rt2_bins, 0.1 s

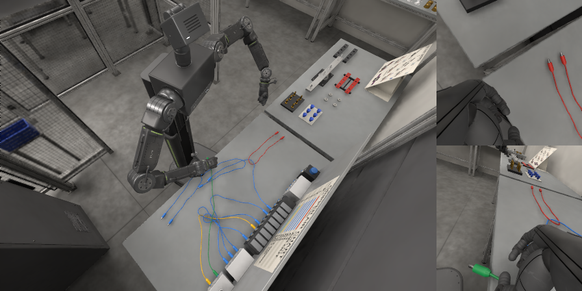R 248 -139 32, -28 22 -93, 62 79 0, 10, tips 15 24 91, 14 55 91, 5 37 62, -8 34 55, -18 34 49. L 369 343 136, 9 -93 -36, -29 -37 88, 10, tips 14 -24 91, 15 -56 92, 5 -36 62, -8 -33 56, -18 -33 50. Base. Camera 501 -546 1160, -20 42 -89, 88 48 2

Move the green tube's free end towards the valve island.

0 126 128 121 125 122 133 226 128 129 128 128 128 128 128 128 128 128 128 128 129 127 129 128 128 128 128 128 128 223 128 128 128 128 128 128 128 128 128 128 128 128 128 128 128 128 128 128
